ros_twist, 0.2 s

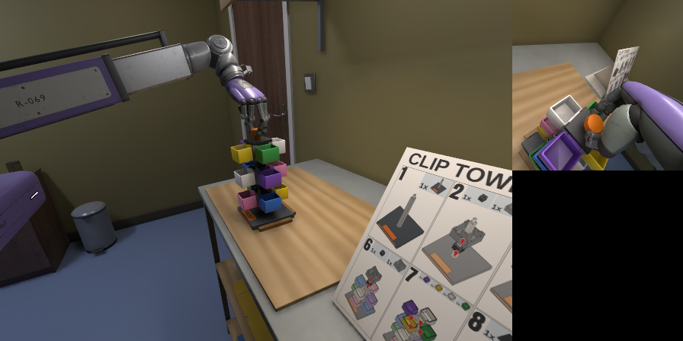R 699 16 269, 1 2 -100, 31 -95 -2, 24, tips 15 27 122, 24 67 122, 6 66 123, -8 28 65, -17 31 57. Base. Camera 451 -603 395, 33 88 -34, 92 -39 -10

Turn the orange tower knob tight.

twist: {linear: {x: -0.004, y: 0.002, z: -0.001}, angular: {x: 0.00, y: 0.02, z: -1.91}}
gripper: {position: 0.010}
thumb: {thumb_x: 0.002, thumb_y: -0.008, thumb_z: 0.002}
index: {index_x: 0.000, index_y: 0.000, index_z: 0.000}
middle: {middle_x: 0.000, middle_y: 0.000, middle_z: 0.000}
ring: {ring_x: 0.000, ring_y: 0.000, ring_z: 0.000}
little: {little_x: 0.000, little_y: 0.000, little_z: 0.000}
cmd_vel: {linear: {x: 0.000, y: 0.000}, angular: {z: 0.00}}
